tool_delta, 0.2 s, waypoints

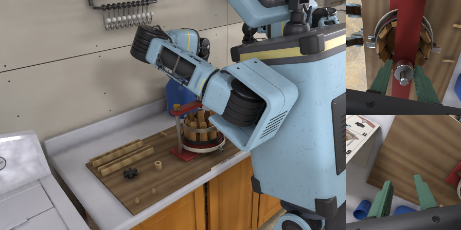R 346 414 1376, 0 100 -1, -17 -1 -98, 37. L 83 430 1111, 0 100 1, -52 -1 85, 37. Base. Camera 679, -3 42 91, 100 8 0

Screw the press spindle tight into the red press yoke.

R500500500 L500500500500500512500 B500500500
